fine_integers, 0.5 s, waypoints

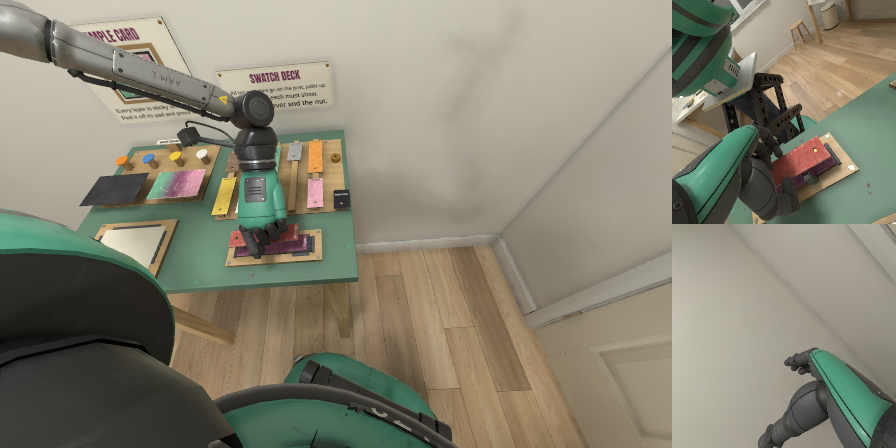R 502 -129 1255, 63 78 -4, 78 -62 11, 96, tips 15 -12 123, 21 106 124, 4 106 125, -13 107 122, -28 104 102. L 310 277 849, -2 5 -100, 90 43 1, 19, tips 17 -23 107, 17 -70 108, 6 -45 64, -11 -42 58, -22 -42 52. Base. Head 23 47. Camera 144 31 1245, 50 27 -82, 38 -92 -6
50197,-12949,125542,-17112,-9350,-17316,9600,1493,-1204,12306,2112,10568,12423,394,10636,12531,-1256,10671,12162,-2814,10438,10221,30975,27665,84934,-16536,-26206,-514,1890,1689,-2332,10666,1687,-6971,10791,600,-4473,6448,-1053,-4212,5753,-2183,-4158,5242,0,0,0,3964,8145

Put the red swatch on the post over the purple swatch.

50179,-12925,125560,-17108,-9353,-17320,9600,1492,-1200,12307,2113,10562,12425,393,10631,12533,-1256,10666,12164,-2813,10435,10224,30959,27656,84370,-16533,-26203,-516,355,1690,-2705,10540,1791,-6599,10661,601,-4482,6449,-1071,-4234,5727,-2114,-4072,5298,-7,-8,-4,3962,8145
